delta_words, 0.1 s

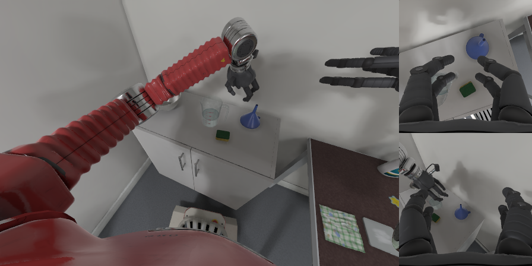R 368 153 323, -32 35 88, 94 -3 35, 126, tips 18 -74 147, 18 74 147, -18 74 147, -18 -74 147. L 175 333 472, 32 89 33, 71 0 -70, 40, tips 18 28 147, 18 -28 147, -18 -28 147, -18 28 147. Camera 534, 0 79 61, 100 0 0

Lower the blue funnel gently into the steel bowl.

R right 0 tipaway 0 L right 49 down 24 away 7 tipnear 1 tipleft 1 open 1t500500500i500498500m500498500r500502500
